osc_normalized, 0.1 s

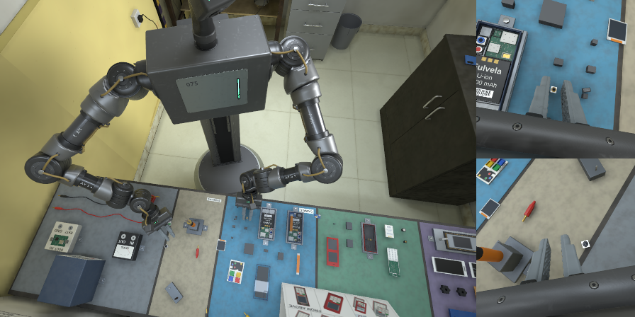R 490 -292 80, 61 28 -74, 41 -91 -1, 16. L 462 46 29, 59 -19 -79, -31 -95 0, 17. Base. Camera 644 2 1113, -40 5 -91, 17 98 -3

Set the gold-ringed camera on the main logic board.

[0.000, 0.000, 0.000, 0.000, 0.000, 0.000, 0.70, 0.002, 0.001, -0.004, 0.002, 0.003, -0.006, 0.69, 0.000, 0.000, 0.000]
